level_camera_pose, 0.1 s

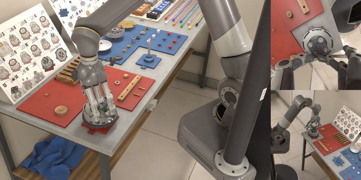R -155 745 893, -2 100 1, 55 2 -83, 8, tips 0 -17 159, 30 95 176, 0 14 160, -30 95 176. Base. Camera 862, 0 61 79, 100 -1 0
R461686473498600501555502417008t500500500i500500500m500500500r500500500 B500500500

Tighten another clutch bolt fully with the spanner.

R461687473498600501555502417000t500521485m500468476
